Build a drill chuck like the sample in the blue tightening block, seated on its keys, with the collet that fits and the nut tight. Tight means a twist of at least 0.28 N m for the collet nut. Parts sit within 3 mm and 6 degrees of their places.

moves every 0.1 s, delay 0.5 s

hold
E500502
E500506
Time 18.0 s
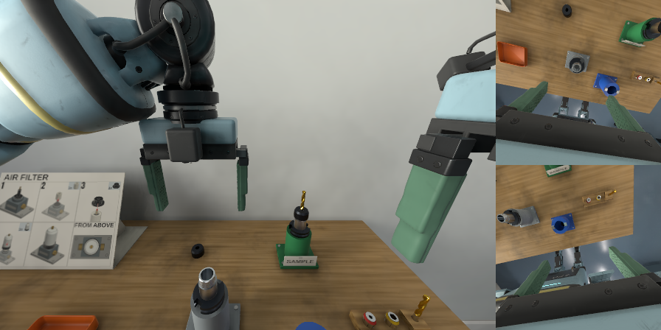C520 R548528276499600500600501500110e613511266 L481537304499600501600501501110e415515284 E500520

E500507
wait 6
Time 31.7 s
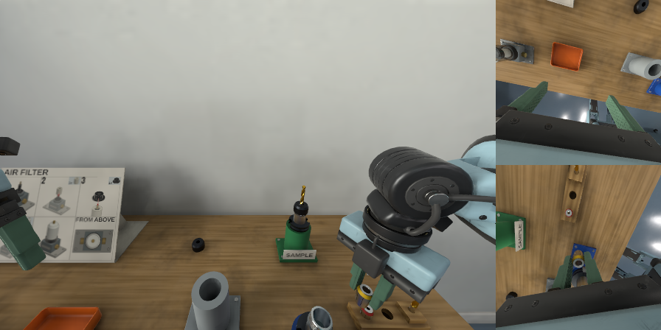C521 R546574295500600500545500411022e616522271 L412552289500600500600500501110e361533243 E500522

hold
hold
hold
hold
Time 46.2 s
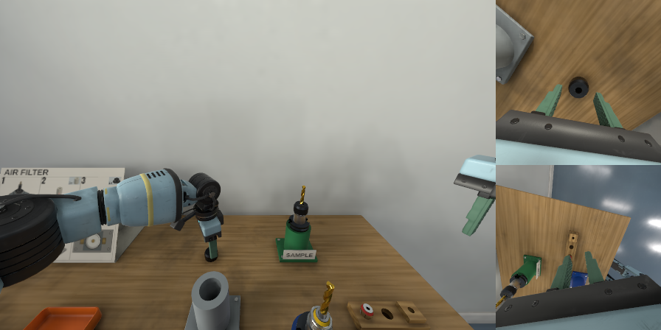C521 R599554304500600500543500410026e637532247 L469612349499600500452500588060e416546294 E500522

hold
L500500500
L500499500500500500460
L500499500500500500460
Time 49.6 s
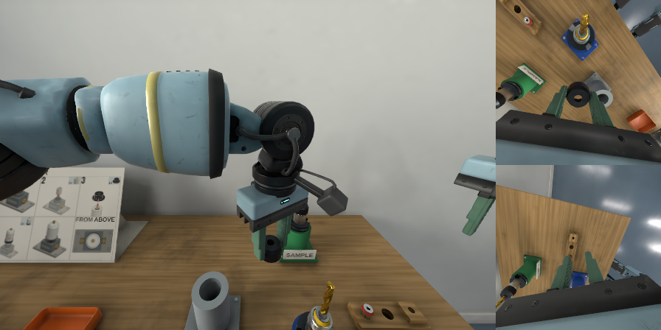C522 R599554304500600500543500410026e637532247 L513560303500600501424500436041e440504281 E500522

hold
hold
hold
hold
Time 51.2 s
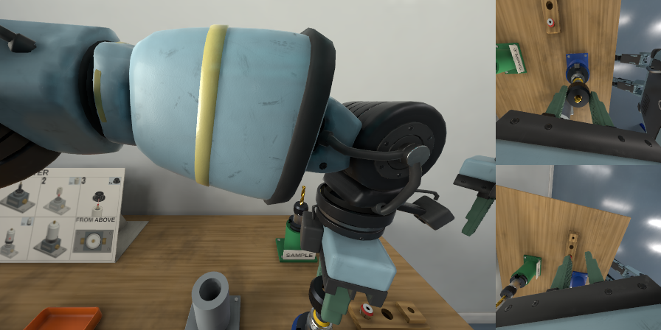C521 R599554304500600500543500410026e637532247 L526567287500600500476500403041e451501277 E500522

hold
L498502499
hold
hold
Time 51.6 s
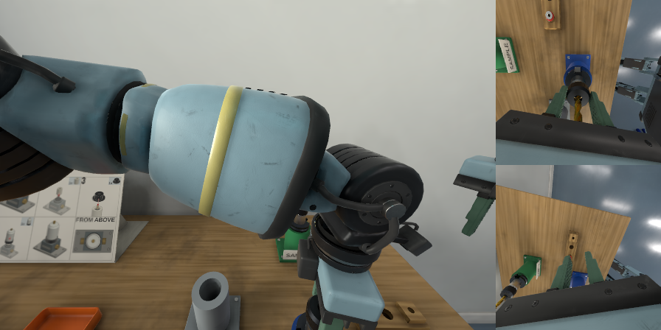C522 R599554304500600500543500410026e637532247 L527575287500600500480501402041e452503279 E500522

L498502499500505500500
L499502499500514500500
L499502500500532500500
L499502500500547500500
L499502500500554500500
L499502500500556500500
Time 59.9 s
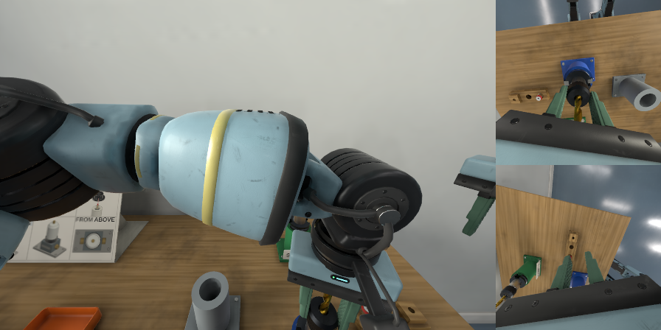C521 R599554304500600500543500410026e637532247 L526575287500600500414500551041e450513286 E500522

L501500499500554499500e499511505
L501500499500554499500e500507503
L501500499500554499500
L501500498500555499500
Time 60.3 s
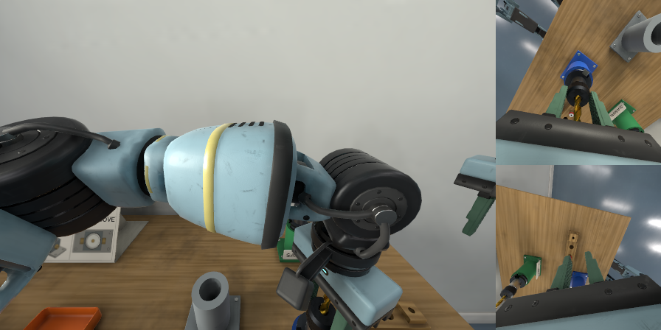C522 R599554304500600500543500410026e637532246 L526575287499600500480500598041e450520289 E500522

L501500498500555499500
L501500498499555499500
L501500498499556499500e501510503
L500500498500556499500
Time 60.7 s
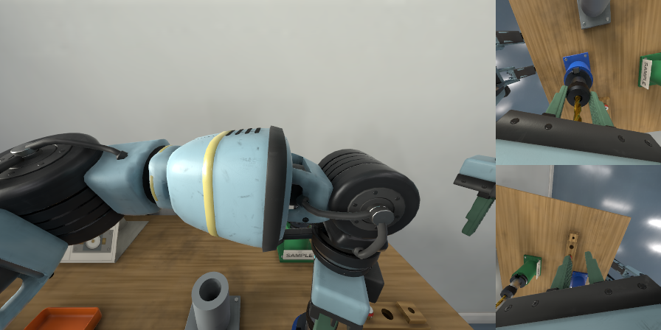C522 R599554304500600500543500410026e637532247 L526576288499600500558500582041e450524291 E500522

L500500498500555499500
L500500498499555499500
L500500498499556499500
L500500498500553499500
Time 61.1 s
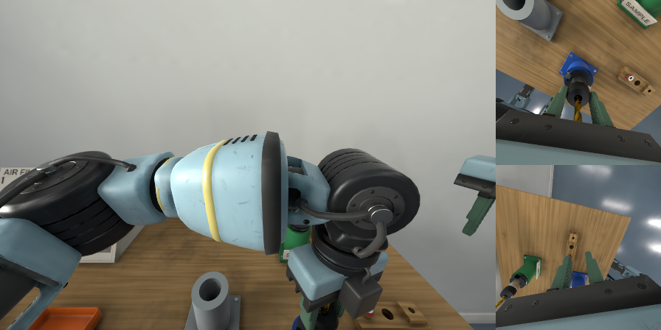C522 R599554304500600500543500410026e637532246 L527576288499600500599501512041e450529292 E500522

L500500498499535500500
L500501498499513500514
L500501498499502500508
hold
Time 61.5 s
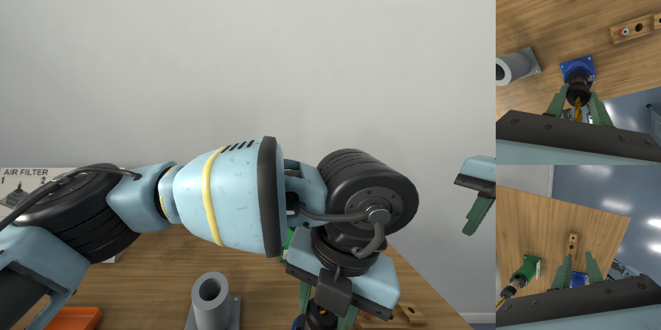C522 R599554304500600500543500410026e637532246 L526576288500600501576501435041e451534294 E500522

L500500500
L500500500500498499500
L500500500500479500500
L500500500500457500500e499490498
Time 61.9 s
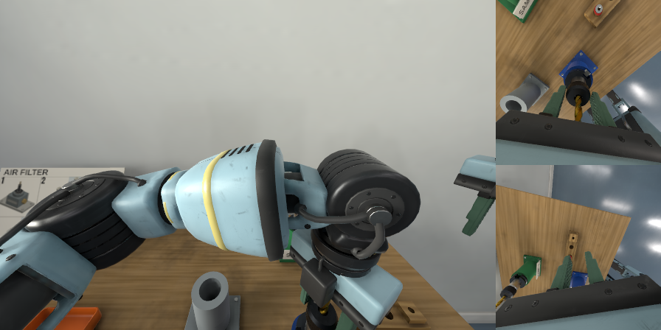C521 R599554304500600500543500410026e637532247 L527576287499600500552501415053e451536294 E500522

L501500500500447500500
L500500500499445500500
L500500500499445501500
L500499500500445501500e499486496
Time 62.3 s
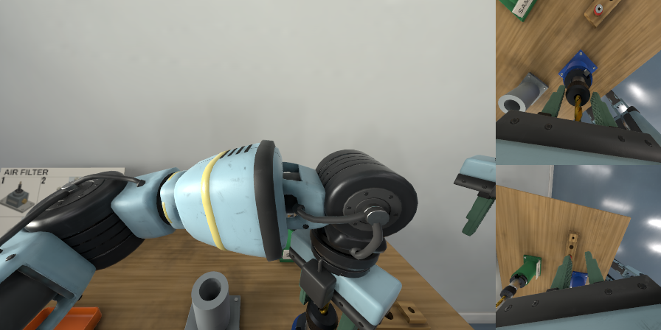C522 R599554304500600500543500410026e637532247 L527576287500600500563500422049e451536294 E500522

L500500500500445500500
L500500500500445500500
L500499500500445500500
L500500500499444500500
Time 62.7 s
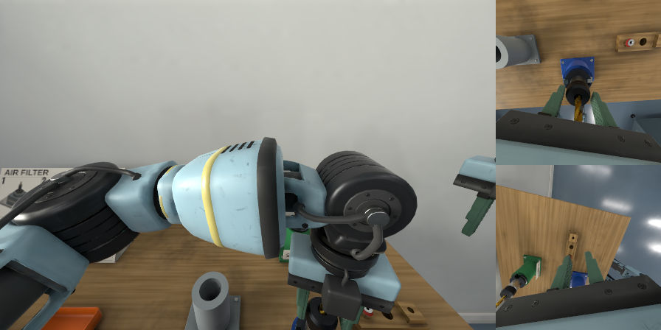C521 R599555304500600500543500410026e637532247 L527576287500600500600500492049e450531293 E500522

L500500500499444500500e498485495
L500500500500445500500
L500499500500445500500
L500500500499445500500
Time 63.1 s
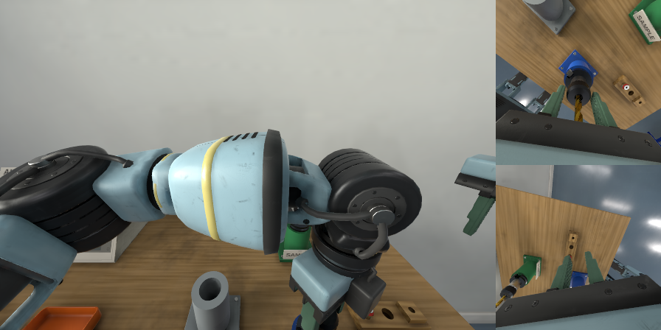C521 R599554303500600500543500410026e637532247 L527575287500600500573500569049e450526291 E500522

L500500500499445501500
L500500500500445501500e502481490
L500500500500445501500
L500499500500445500500
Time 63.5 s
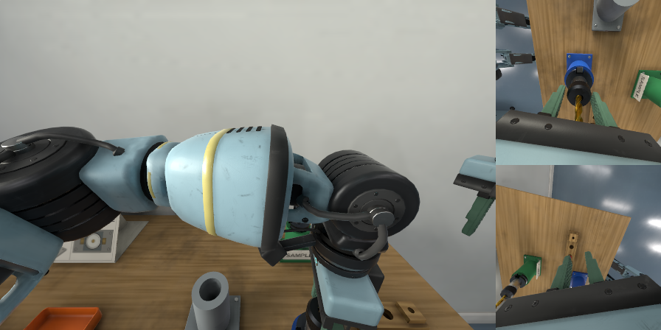C521 R599554304500600500543500410026e637532247 L527576287500600500498500600049e449520289 E500522

L500500500500445500500
L499500500500445501500
L500500500500445501500
L501500500500445500500e506482486
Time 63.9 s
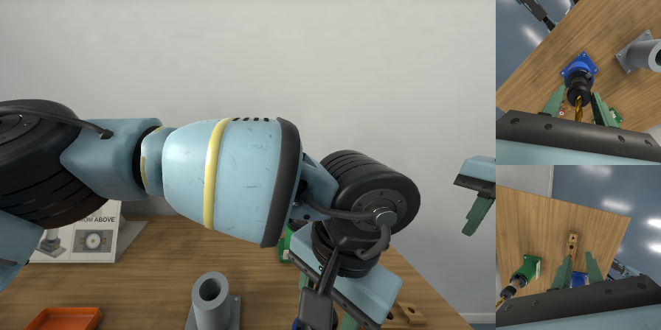C521 R599554304500600500543500410026e637532247 L527576287500600500424500565049e450513286 E500522

L500500500499445500500
L499500500499445500500
L500500500500445500500
L500500500500447501500
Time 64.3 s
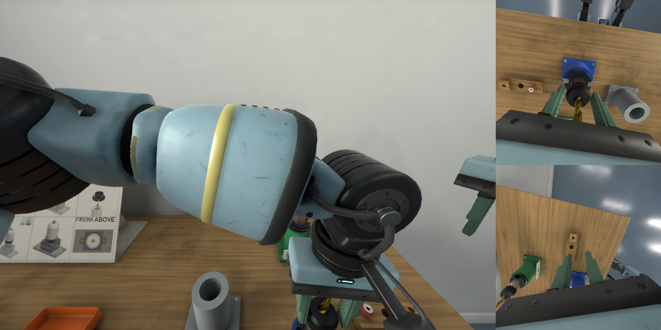C522 R599554304500600500543500410026e637532247 L527576287499600500401499488049e452506281 E500522

L500500500500466501500
L500499500500487500500
hold
L500500500500501500460
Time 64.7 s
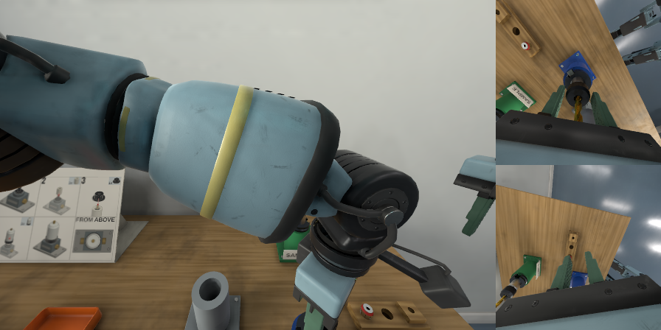C522 R599554304500600500543500410026e637532247 L527576287500600500443500418049e454498274 E500522

L500500500500501500460
L500500500500500500460
L500500499500500500490
L500500499500500500490
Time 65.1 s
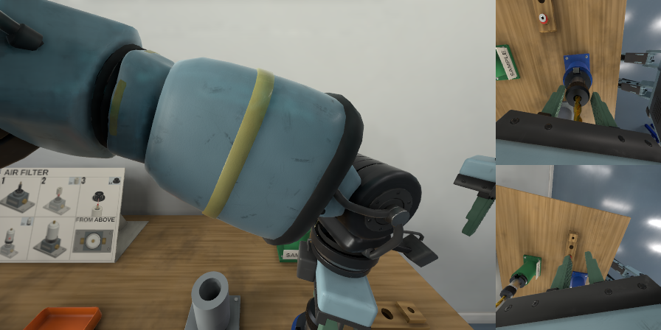C521 R599554304500600500543500410026e637532247 L527576287500600500471500404049e456496271 E500522

L500500499500500500490
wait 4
L500501498500524500500e491518519
L500500499500547500500e486530530
L500501500499555499500
L500500499499555499500
L500500499500555499500
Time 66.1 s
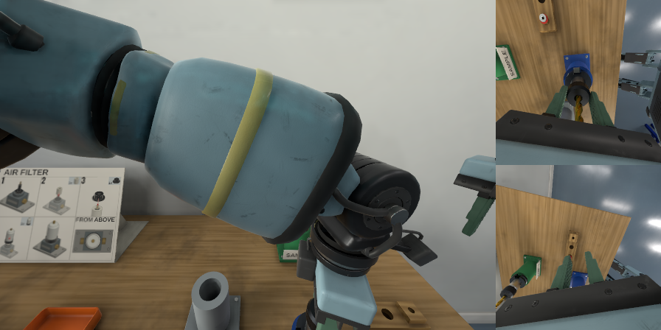C522 R599554304500600500543500410026e637532246 L527576287500600500471500404041e456496272 E500522

L500500499500556499500
L501500499500556499500
L501500499500556499500
L501500499500556498500
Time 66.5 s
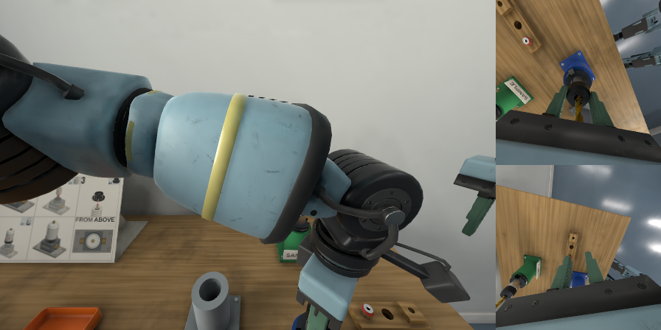C522 R599554304500600500543500410026e637532246 L527576287499600500419499442041e451507282 E500522

L501500499500556498500
L501500499499556498500e498514507
L501500499499555499500
L501500499499554499500
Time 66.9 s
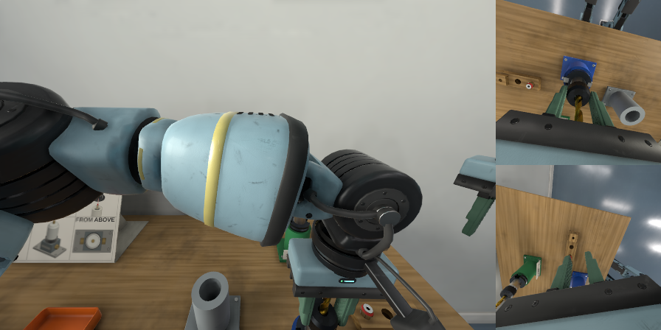C522 R599554304500600500543500410026e637532246 L527576287499600500402499521041e450514286 E500522

L501500499499554499500e499510504
L501500499499554499500
L501500499499555499500
L501500499499555499500
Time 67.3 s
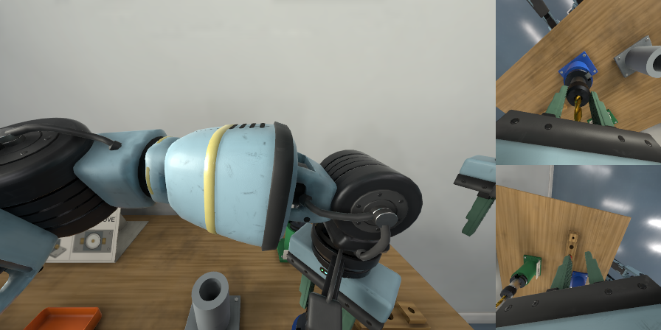C522 R599554304500600500543500410026e637532247 L526576288499600501451499587041e450521290 E500522

L501500499499555499500e501512504
L501500499499555500500
L501500499500556500500
L500500499500556499500
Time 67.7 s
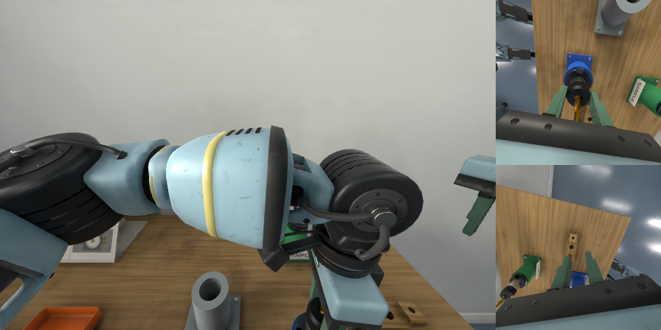C522 R599554303500600500543500410026e637532247 L526576287499600501529499596041e450525291 E500522

L500500499500555499500
L500500499500555500500
L500499499500556500500e502506501
L500499499500556499500
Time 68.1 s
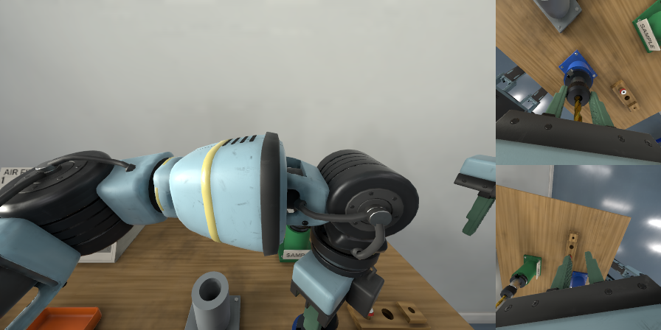C522 R599554304500600500543500410026e637532247 L527576288500600501591500542041e450531293 E500522

L500499499500553499500
L500500499500534499500
L500501499500513500514
L500501499499502500508
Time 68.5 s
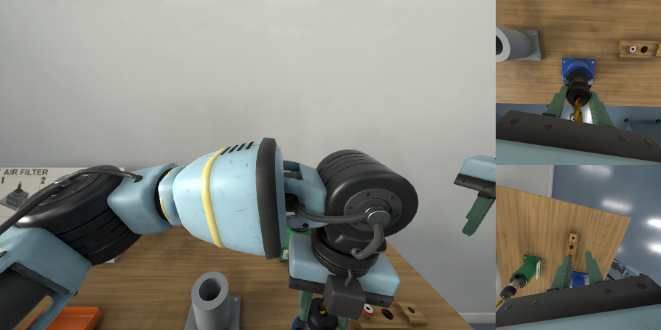C522 R599554304500600500543500410026e637532246 L526576288499600500592501461041e451535294 E500522

hold
hold
L500500501500498500500
L500500500500479500500
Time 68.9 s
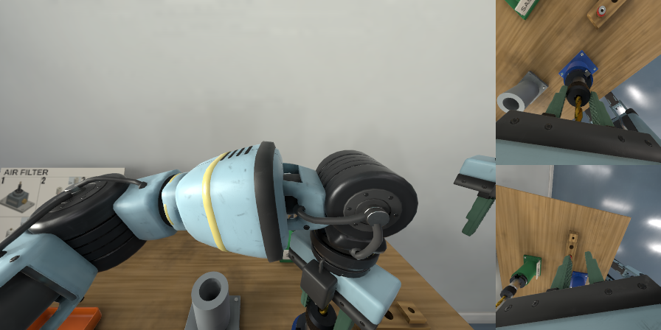C522 R599554304500600500543500410026e637532246 L527576288500600501552501415041e451537294 E500522

L500500500500457500500
L500499500500447500500
L500499500500445500500e499490498
L500500500500445501500
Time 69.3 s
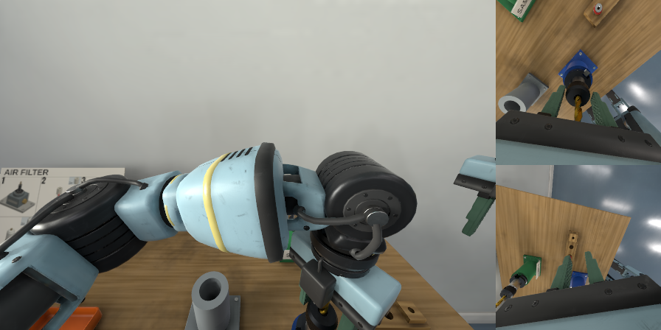C521 R599554304500600500543500410026e637532247 L527576287500600500552500415049e451537294 E500522

L500500500499445501500
L500500500499445500500e497487497
L500500500500445500500
L500500500500445500500
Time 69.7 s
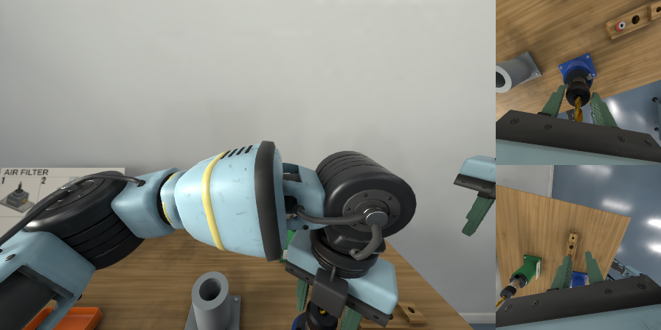C521 R599554304500600500543500410026e637532247 L527576287500600500592500462049e451534294 E500522

L500500500500444500500
L500500501500444500500
L500500500499445500500
L500500500499445500500
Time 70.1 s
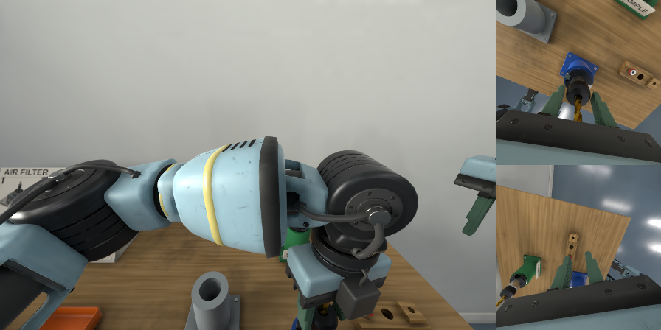C522 R599554304500600500543500410026e637532247 L527576287500600500590500543049e450529293 E500522

L499500500500445501500e501485494
L500499500500445501500
L500499500500445500500
L500500500500445500500e500483492
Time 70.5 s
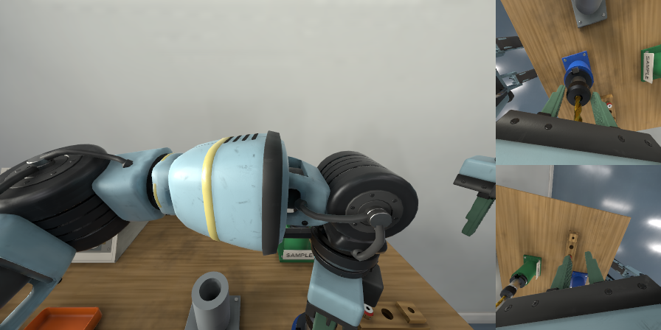C521 R599554304500600500543500410026e637532247 L527576288500600500528500596049e449525291 E500522

L500500500500445500500
L500500500499445500500
L500500500499445500500
L500500500500445501500
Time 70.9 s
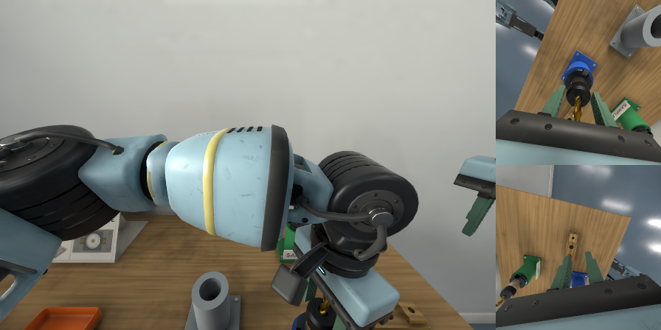C521 R599554304500600500543500410026e637532247 L527576287500600500448500585049e449519289 E500522

L500500500500445501500e505480486
L501500500500445500500
L500499499500447500500
L500500500499466500500
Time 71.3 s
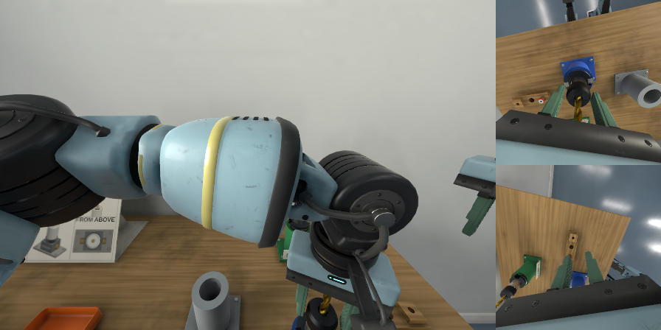C521 R599554304500600500543500410026e637532247 L526576288500600500402500519049e450512285 E500522

L500500500499487500500
hold
L500500500500500500460
L500500500500501500460
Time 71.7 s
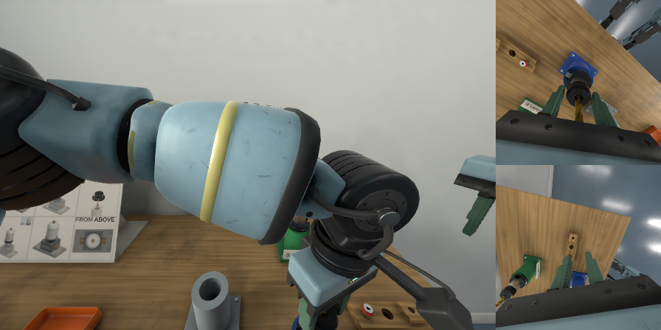C521 R599554304500600500543500410026e637532247 L527576287500600500420500440049e452503279 E500522

L500500500500501500460
L500500500500500500490
L500500500500500500490
L500500500500500500490
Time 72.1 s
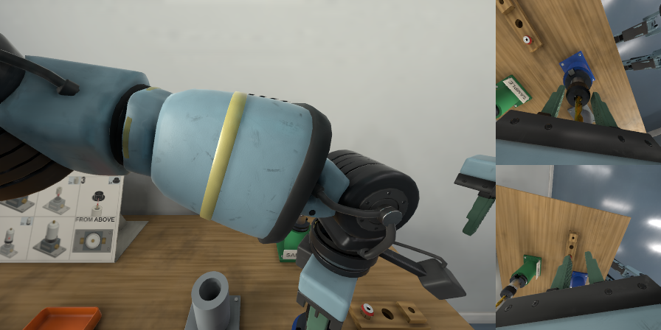C522 R599554304500600500543500410026e637532247 L527576287500600500434500424048e452502278 E500522

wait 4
L500500500501523500500e496516513
L500500500501547500500
L500500500500555499500
L500500500500555499500
L500500500500555499500
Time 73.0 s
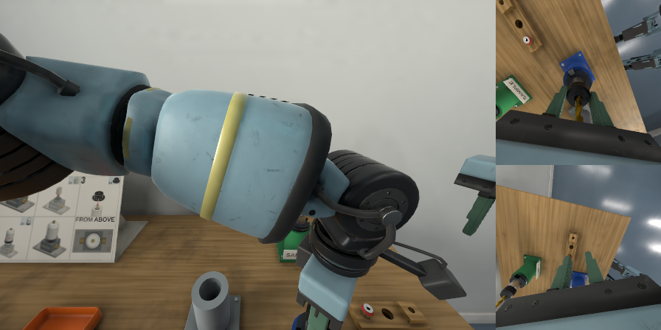C521 R599554304500600500543500410026e637532247 L527576287500600500434500425041e452503279 E500522

L500500500500555499500
L500500500500555499500
L501500500500555499500
L501500500500555499500
